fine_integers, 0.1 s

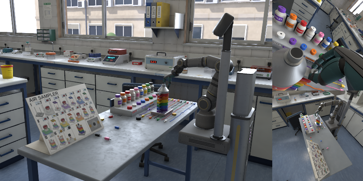R 385 -77 185, 4 14 -99, 95 -30 0, 11, tips 12 25 105, 18 48 105, 3 49 105. Base. Camera -364 1621 606, 50 -84 -24, -86 -51 1
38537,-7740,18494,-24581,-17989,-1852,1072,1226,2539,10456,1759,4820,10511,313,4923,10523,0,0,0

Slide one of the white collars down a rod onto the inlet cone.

38544,-7757,18365,-24588,-17991,-1856,0,1226,2938,10356,1758,4515,10409,313,4819,10522,1,-21,0
